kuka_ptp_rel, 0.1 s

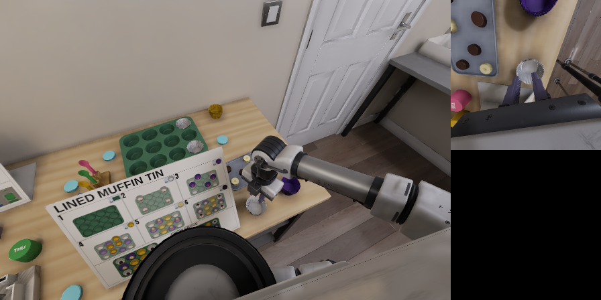R joints 108 101 -105 141 -94 73 -88, 470 -194 90, -1 0 -100, -86 -51 1, 24. Torso joints 685. Base. Head -16 52. Camera 242 -21 670, 59 -17 -79, -28 -96 0

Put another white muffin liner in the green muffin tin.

PTP_REL {A1 0.33, A2 -0.23, A3 -0.88, A4 0.29, A5 -0.96, A6 -0.34, A7 0.09}
